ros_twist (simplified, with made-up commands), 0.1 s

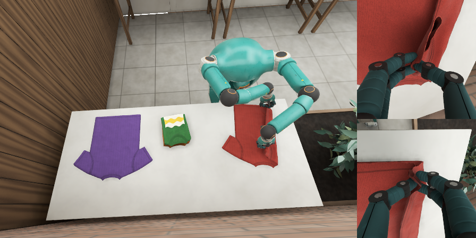R 296 185 846, 2 39 -92, 1 92 39, 0, tips 0 -7 143, 12 7 145, -12 7 144. L 582 81 871, 2 31 -95, 1 95 31, 0, tips 0 3 141, 12 -6 144, -12 -7 144. Base. Camera 888 -434 1963, -43 -1 -90, 6 100 -4

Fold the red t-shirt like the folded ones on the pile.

right_twist: {linear: {x: -0.001, y: -0.012, z: -0.016}, angular: {x: 0.18, y: 0.00, z: 0.00}}
right_gripper: {position: 0.000}
right_thumb: {thumb_x: 0.000, thumb_y: 0.000, thumb_z: 0.000}
right_index: {index_x: 0.000, index_y: 0.000, index_z: 0.000}
right_middle: {middle_x: 0.000, middle_y: 0.000, middle_z: 0.000}
left_twist: {linear: {x: -0.003, y: -0.040, z: -0.050}, angular: {x: 0.12, y: 0.00, z: 0.00}}
left_gripper: {position: 0.000}
left_thumb: {thumb_x: 0.000, thumb_y: 0.000, thumb_z: 0.000}
left_index: {index_x: 0.000, index_y: 0.000, index_z: 0.000}
left_middle: {middle_x: 0.000, middle_y: 0.000, middle_z: 0.000}
cmd_vel: {linear: {x: 0.000, y: 0.000}, angular: {z: 0.00}}
